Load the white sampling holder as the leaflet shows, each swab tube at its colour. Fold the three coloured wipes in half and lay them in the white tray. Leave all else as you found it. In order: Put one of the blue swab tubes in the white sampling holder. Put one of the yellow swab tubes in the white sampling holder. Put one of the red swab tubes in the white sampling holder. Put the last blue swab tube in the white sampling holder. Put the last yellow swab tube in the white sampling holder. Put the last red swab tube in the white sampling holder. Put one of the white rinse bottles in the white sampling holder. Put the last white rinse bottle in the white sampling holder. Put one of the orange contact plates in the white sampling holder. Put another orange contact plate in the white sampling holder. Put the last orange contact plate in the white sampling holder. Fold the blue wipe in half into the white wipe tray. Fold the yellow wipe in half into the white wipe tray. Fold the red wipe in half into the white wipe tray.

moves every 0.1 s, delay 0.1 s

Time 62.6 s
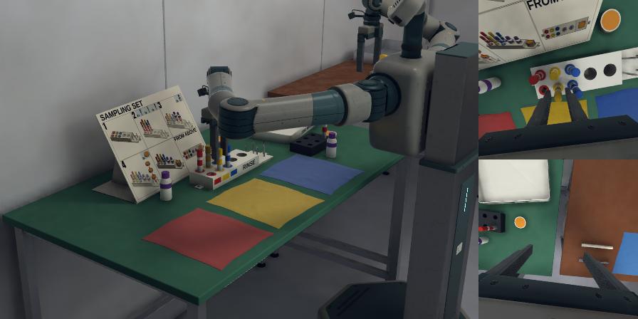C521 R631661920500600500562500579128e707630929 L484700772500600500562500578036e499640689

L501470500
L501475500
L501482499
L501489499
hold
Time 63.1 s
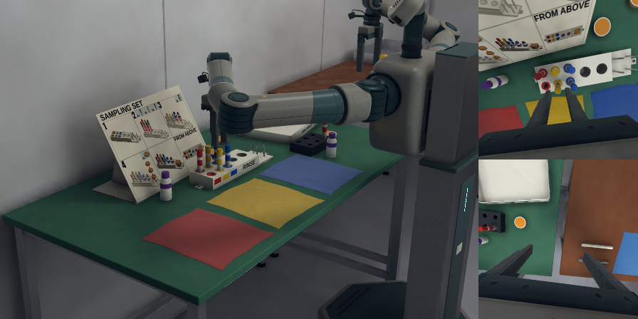C521 R631661920500600500562500579128e707630929 L484689772500600500562500578036e498637690

hold
hold
L506500504
L512499510
L522499519
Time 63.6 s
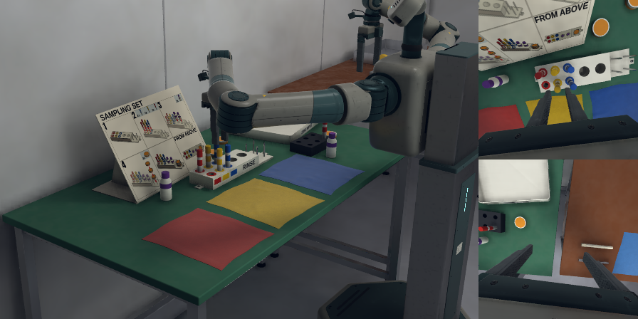C521 R631661920500600500562500579128e707630929 L485688773500600500562500579036e498636690

L530498527e490495524
L539498535e487494534
L546498541e486491540
Re500498500 L551497544e485493549
L553498546e486492556
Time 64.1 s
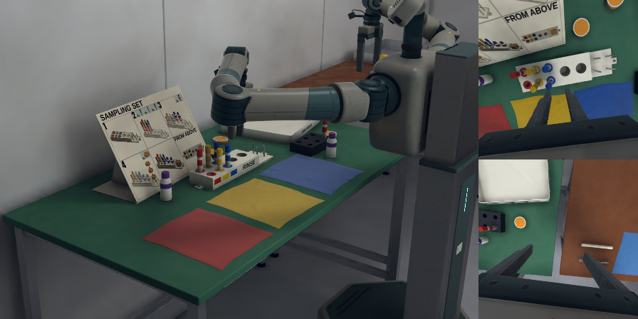C521 R631661920500600500562500579128e707630929 L499688786499600500562501578036e494634701

L553497546e487494560
L553498546e489494562
L553497546e492494565
L553498546e496492568
L553498546
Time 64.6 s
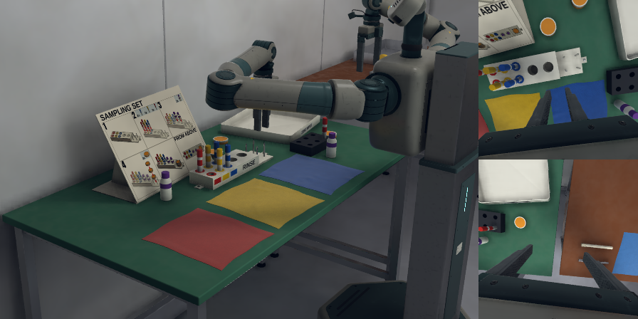C521 R631661920500600500562500579128e707629928 L522687806499600500562501579036e489631726

L553498547
L553497546
L553498546
L553498546
L553498546
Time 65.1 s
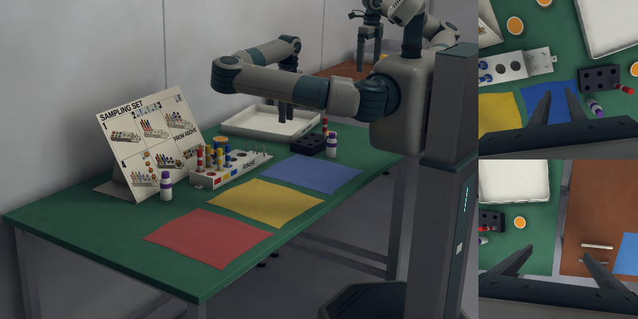C521 R631661920500600500562500579128e707630928 L544686826499600499562501579036e492627756

L552497546
L552497546
L552497545
L551498544
L547498540
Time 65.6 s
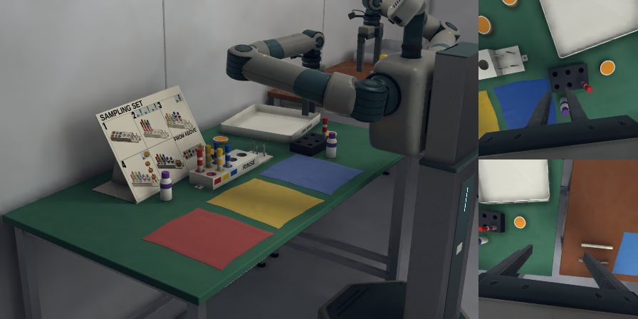C521 R631661920500600500562500579128e707630928 L566685845499600499562501579036e503624786

L540500535
L531507526e524501532
L522515518
L512523509
L505528504
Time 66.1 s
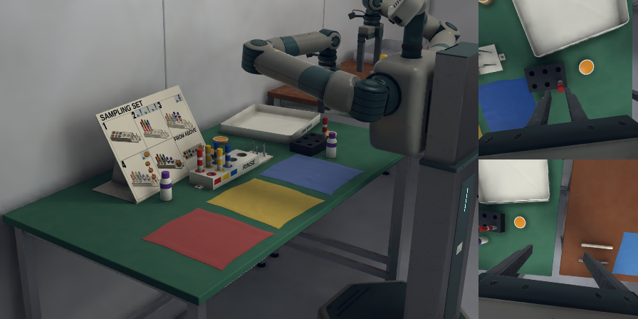C521 R631661920500600500562500579128e707629928 L581688858499600499562501579036e515624803

L502530500
L500531499
L501527499
L500521499
L500512498
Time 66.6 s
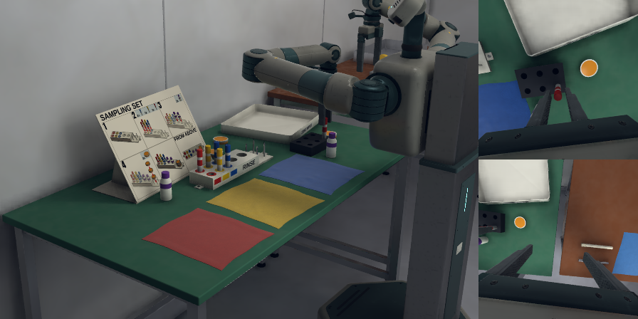C521 R631661920500600500562500579128e707629928 L582701859500600500562500578036e516631805

L500505498
hold
hold
hold
L500499499500500500494
hold
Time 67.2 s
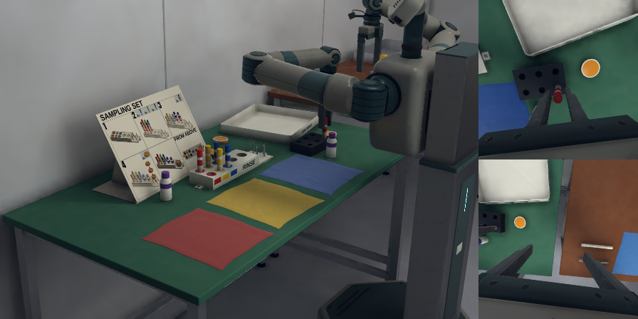C521 R631661920500600500562500579128e707630928 L582703859500600500562500578031e516634805

L500499499500500500494
hold
L501499499500500500494
hold
L500499498500500500494
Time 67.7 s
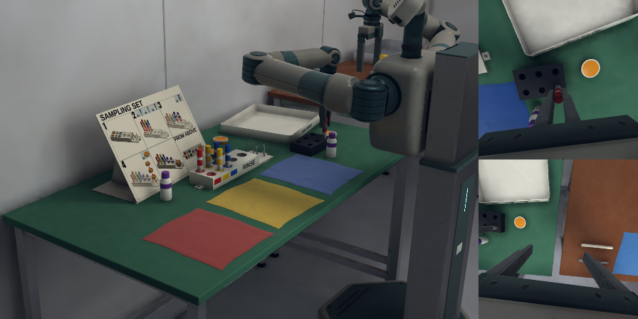C521 R631661920500600500562500579128e707630928 L582703859500600500562500578019e516634806

hold
hold
hold
L501499499500500500494
hold
hold
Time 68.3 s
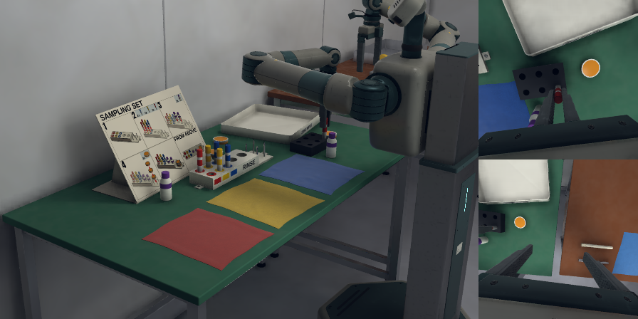C521 R631661920500600500562500579128e707630928 L582703859500600500562500578018e516634806

L500493499
L500484499
L500472499
L500463499
L500456499
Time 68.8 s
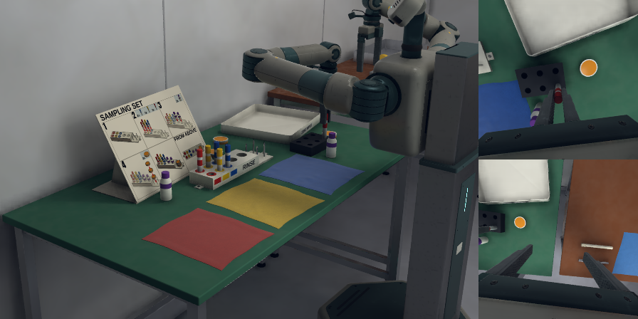C521 R631661920500600500562500579128e707630928 L582698859500600500562500578018e516631806

L500453499
L500452498
L499453497
L495457493
L488464487
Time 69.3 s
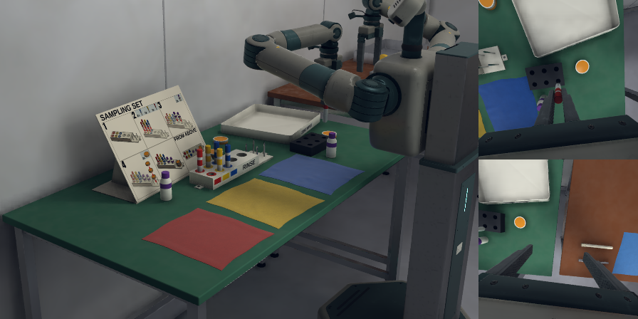C521 R631661920500600500562500579128e707630928 L582678859500600500562500578018e517620804

L479476479
L471488471
L462496463
L456499457
L453499453
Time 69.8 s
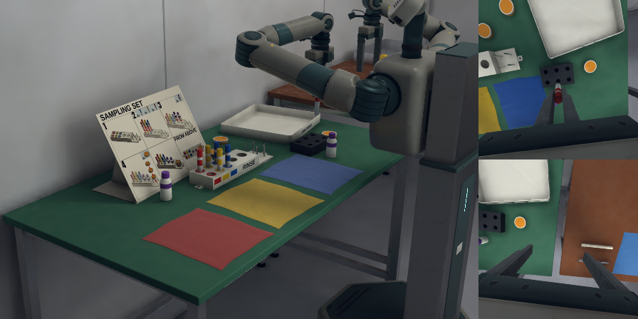C521 R631661920500600500562500579128e707630928 L571671849500600500562500578018e510615794

L452499452e469506441
L451499452e471507437
L450499452e475508436
L450499452e478509434
L451499452e481511433
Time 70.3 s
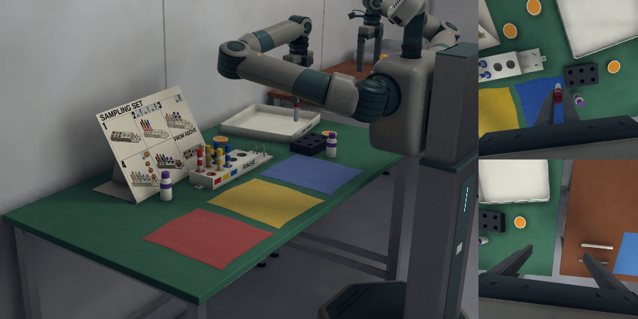C521 R631661920500600500562500579128e707630928 L549671829500600500562500578018e496618768

L451499452e486509433
L451500451e492499430
L450500451e496499429
L451499452e499502432
L451499452
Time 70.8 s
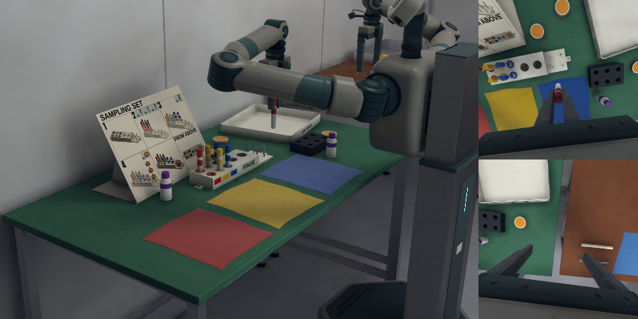C521 R631661920500600500562500579128e707630928 L526671808500600500562500578018e490620733

L450499452
L450499452
L451499452
L451499452
L451500452
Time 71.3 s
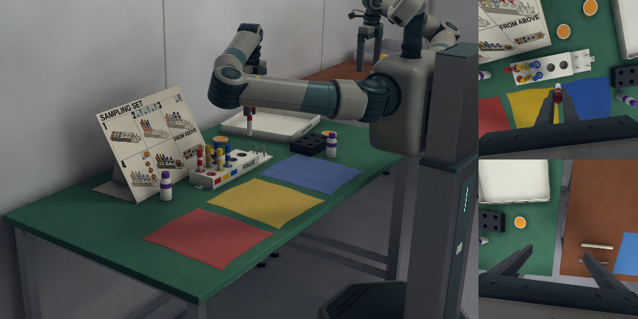C521 R631661920500600500562500579128e707630928 L507671790501600500562500578018e492625712

L451500452
L452499453
L455499456e514505464
L460500461500500501500
L467507468
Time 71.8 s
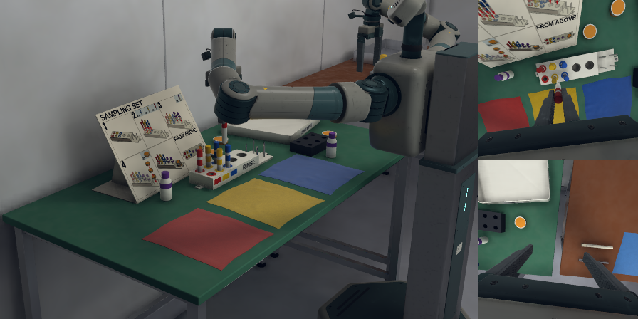C521 R631661920500600500562500579128e707630928 L486671771501600500562500578018e497630693

L475516475
L484527485
L492533492
L498537497
L501536499
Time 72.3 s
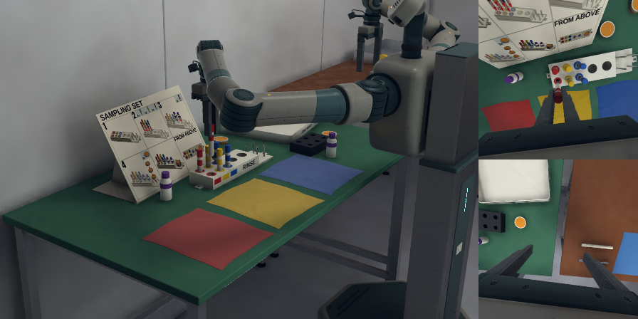C521 R631661920500600500562500579128e707630928 L477680763500600500562500578018e501633685

L502530500
L501522500
L501512499
L501505499
hold
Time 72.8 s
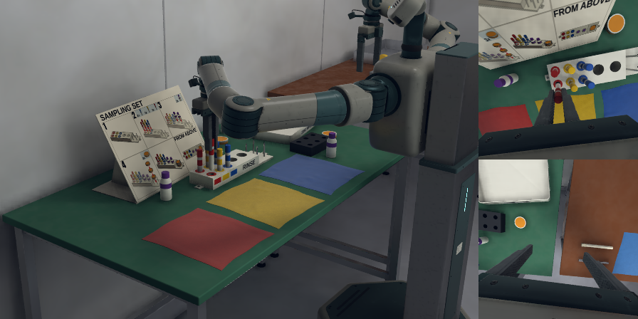C521 R631661920500600500562500579128e707630928 L477691763500600500562500578018e501638683

hold
L500503500
L500507500
L500511499
L500512499
L501514499
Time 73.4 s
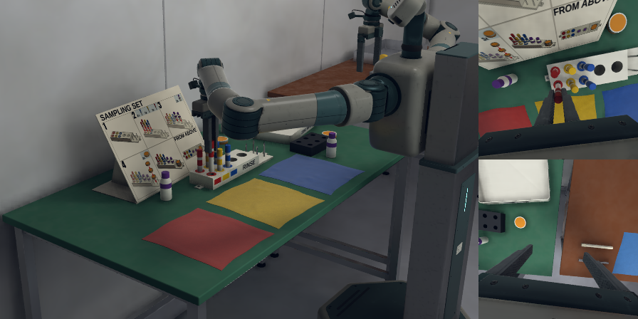C521 R631661920500600500562500579128e707630928 L477693763500600500562500578018e502638683

L501515499
L501516499
L501516500
L501514499
L501512500
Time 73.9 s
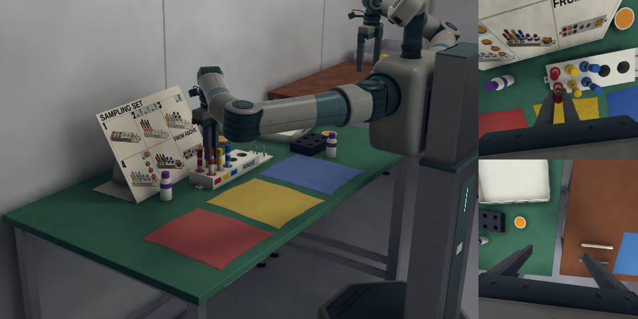C521 R631661920500600500562500579128e707630928 L477700763500600500562500578018e502641682

hold
hold
hold
L501500499500500500518
hold
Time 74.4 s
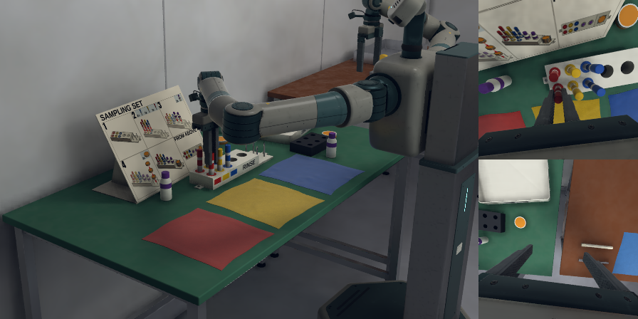C521 R631661920500600500562500579128e707630928 L477703763500600500562500578018e502641682

hold
hold
L500498500
L500494500
L500488500
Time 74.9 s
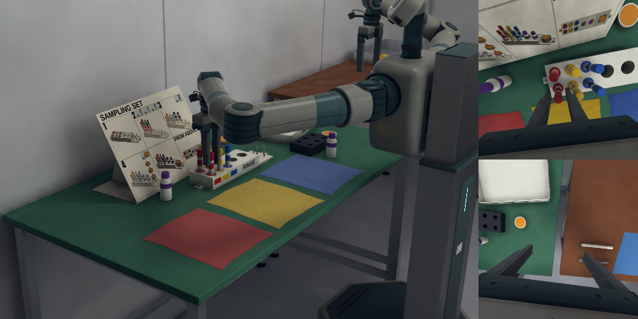C521 R631661920500600500562500579128e707630928 L477703763500600500562500578036e502642682

L501480499e500491502
L501474499
L501470499
L501470500
L501475500
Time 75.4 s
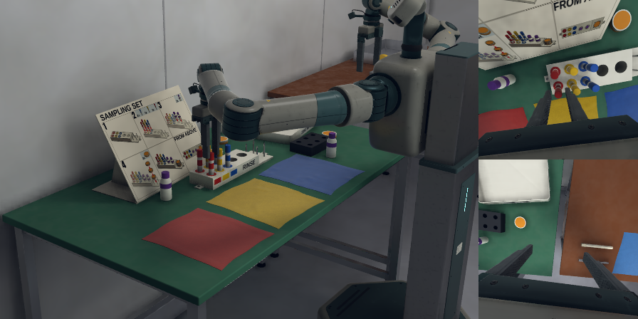C521 R631661920500600500562500579128e707630928 L477695763500600500562500578036e502638682

L501482500
L501490499
L501495499
hold
hold
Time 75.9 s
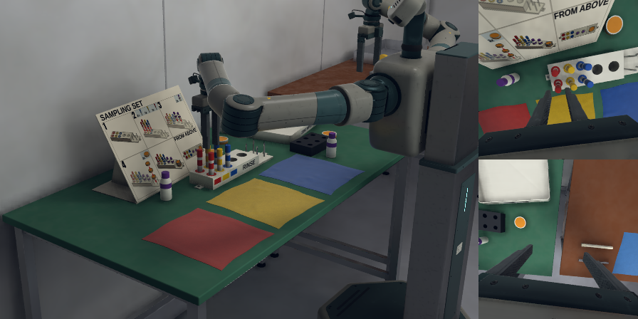C521 R631661920500600500562500579128e707630928 L477688763500600500562500578036e501637683

hold
L495499496
L489499490500500500503
L480499483
L472499476
L463499469
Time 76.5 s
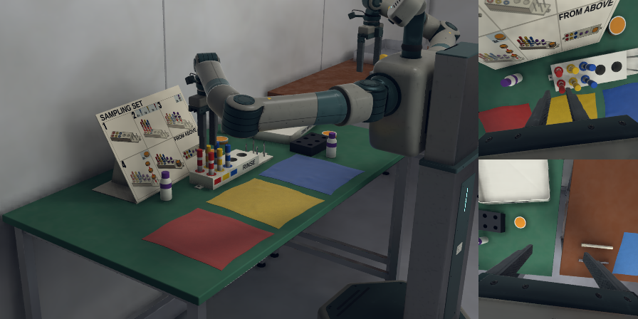C521 R631661920500600500562500579128e707630928 L474688761500600500562500578039e502637682

L456498463500500501504
L452498459
L452498459e503497496
L455500462
L461502467500500501500
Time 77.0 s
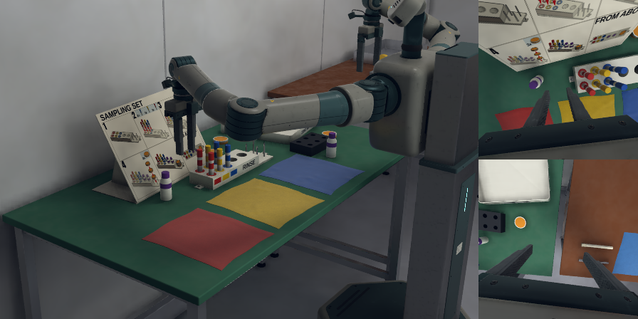C521 R631661920500600500562500579128e707630928 L456688746501600500562500578043e504637679

L470509475
L479515482500500501503
L488521490
L495524495
L499527498
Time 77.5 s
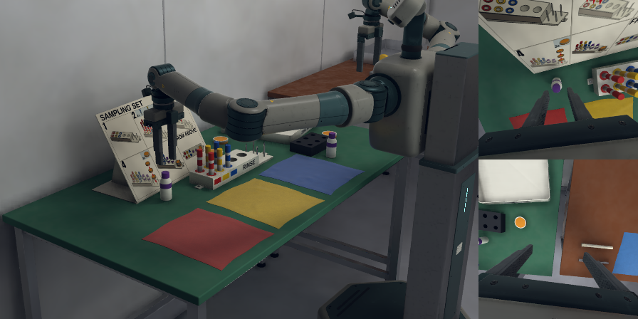C521 R631661920500600500562500579128e707630928 L443692736501600500562499578046e504638678

L500526499
L501523499
L501518499
L501511500
L501505500
